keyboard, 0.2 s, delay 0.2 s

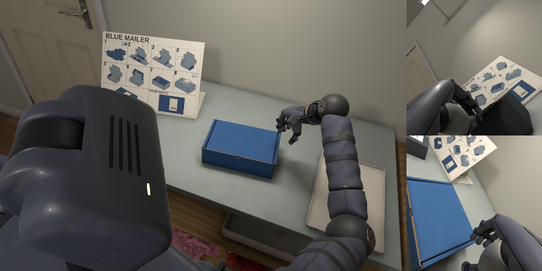R 274 655 690, -2 100 5, -39 -5 92, 39, tips 15 19 124, 21 74 125, 4 74 125, -13 75 121, -28 76 109. L -306 721 779, 30 46 84, -24 88 -40, 0, tips 15 -41 124, 20 -54 125, 4 -53 125, -13 -50 122, -27 -51 109. Base. Camera 1601, 1 69 72, 100 -1 0

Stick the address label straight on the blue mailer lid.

R> a1 w3 q1 L> a2 r26 s3
